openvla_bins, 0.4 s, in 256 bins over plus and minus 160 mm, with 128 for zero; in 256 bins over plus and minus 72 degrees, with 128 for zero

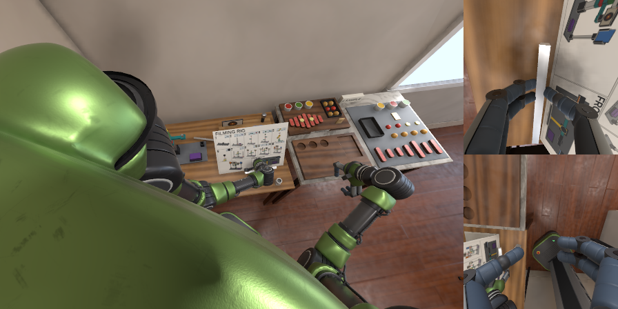R 465 120 729, 8 43 90, 32 84 -43, 46, tips 0 -32 129, 12 31 131, -12 31 131. L 149 99 1037, -1 29 96, -17 -94 28, 8, tips 0 12 144, 12 -13 146, -12 -13 146. Base. Camera 1029, 0 -43 -90

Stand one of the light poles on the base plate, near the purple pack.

128 128 128 128 128 128 93 128 128 128 128 128 128 128 128 128 104 102 95 117 136 107 0 128 128 128 128 128 128 128 128 128 128 128 128
